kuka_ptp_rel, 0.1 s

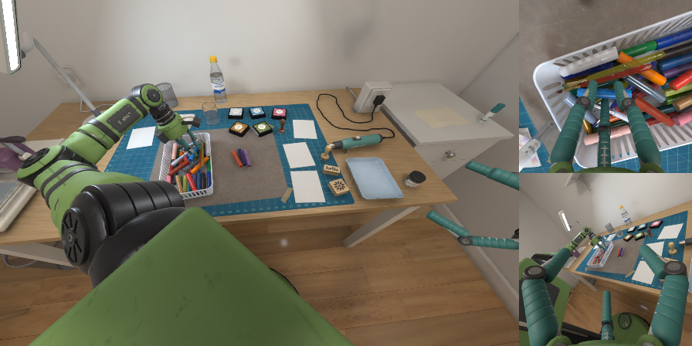R joints 27 24 8 126 -74 83 -23, 396 -90 317, 13 99 -7, 99 -13 -3, 102. L joints -44 67 51 90 -88 89 -45, 311 544 37, 18 -28 -94, -49 -86 16, 30. Torso joints 629. Camera 107 47 527, 46 38 -80, 63 -77 0

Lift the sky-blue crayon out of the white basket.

L: PTP_REL {A1 0.08, A2 0.25, A3 -0.23, A4 -0.30, A5 0.18, A6 0.04, A7 -0.56}
L: GRIP(0.0)
